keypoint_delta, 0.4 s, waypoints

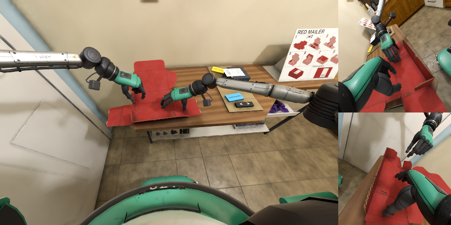R 28 471 370, -22 98 1, -98 -22 2, 96, tips 15 -12 123, 21 106 124, 4 107 125, -13 107 122, -28 102 104. L -146 388 364, 2 100 3, -98 3 -18, 18, tips 15 -24 124, 15 -70 126, 6 -43 74, -10 -40 66, -21 -39 59. Base. Head -6 49. Camera 1328, 1 81 58, 100 -1 0

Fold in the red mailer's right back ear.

R506502500495501498496497501t500500500i500500500m500500500r500500500l499503498 L506500500492500491501501492t500500500i500501500m500500500r500500500l500500500 B500500500
